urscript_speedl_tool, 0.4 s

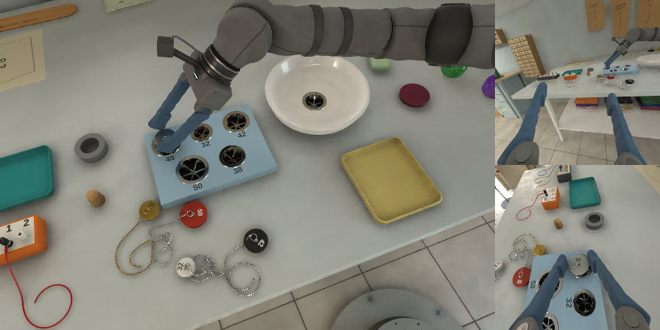R -182 514 373, -68 68 -29, -39 1 92, 43. L -76 425 -199, -56 7 82, 79 35 51, 124. Camera 572, -4 86 50, 100 4 0

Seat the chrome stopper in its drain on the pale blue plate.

speedl(in_tool([0.001, 0.000, 0.001, -0.01, 0.00, 0.00]), a=5) # right
rq_move(188) # right
speedl(in_tool([0.000, 0.000, 0.000, 0.00, 0.00, 0.00]), a=5) # left
rq_move(0) # left
